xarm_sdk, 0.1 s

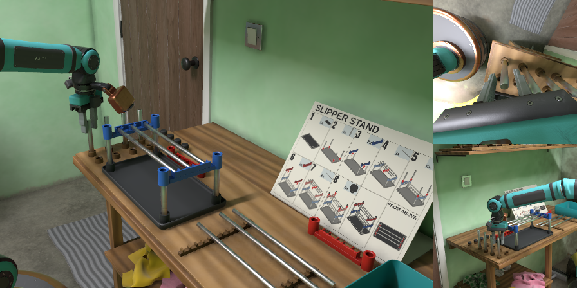R 364 352 113, 0 0 -100, 62 78 0, 38. Base. Camera 428 -1048 671, 23 88 -41, 97 -25 2
arm.set_servo_cartesian([363.6, 351.7, 113.4, -179.9, -0.1, 141.5])
arm.set_gripper_position(292)
base.move(0.0, 0.0, 0.0)

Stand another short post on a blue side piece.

arm.set_servo_cartesian([363.8, 351.5, 109.4, -180.0, -0.1, 141.4])
